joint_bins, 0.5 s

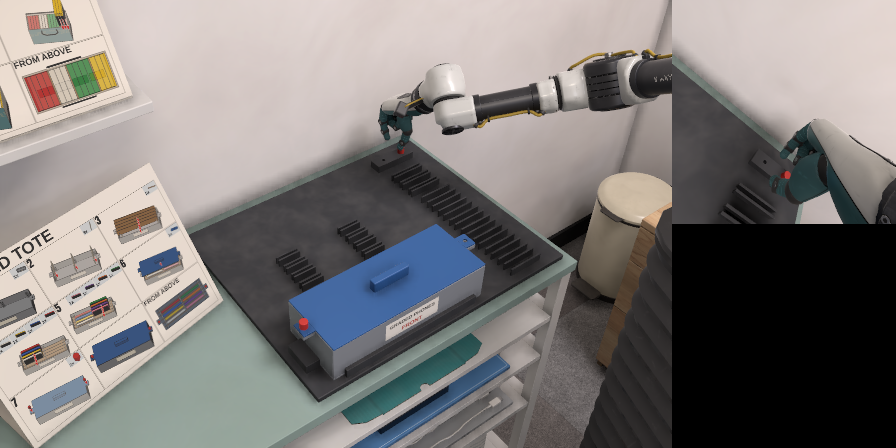R joints -3 56 70 22 -51 64, 360 -718 99, 3 -6 -100, 44 -90 7, 15, tips 15 26 125, 15 68 125, 6 44 74, -10 40 66, -21 39 59. Torso joints 435. Base. Camera 839 608 1106, -19 -72 -67, -97 26 -1

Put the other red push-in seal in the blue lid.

146 116 86 121 145 120 40 128 128 128 128 128 128 128 128 128 128 128 128 128 128 128 128 128 128 128
